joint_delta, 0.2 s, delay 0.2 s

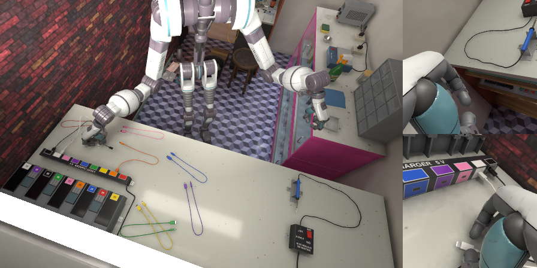R joints 8 14 41 105 -15 -87 52, 406 -722 0, 10 0 -99, -3 -100 -1, 8, tips 24 37 134, 26 78 135, 9 54 92. L joints 24 31 10 113 20 -97 18, 621 483 201, 0 1 -100, -94 -34 -1, 2, tips 24 -42 133, 27 -75 135, 9 -54 93. Torso joints 568. Base. Camera 1067 -280 1102, -48 15 -86, 22 97 5

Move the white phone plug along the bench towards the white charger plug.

R499499501493500509502497t501503499i499500500m500500500 L502500498501499499501501t500500500i499500499m500500501 B500500500
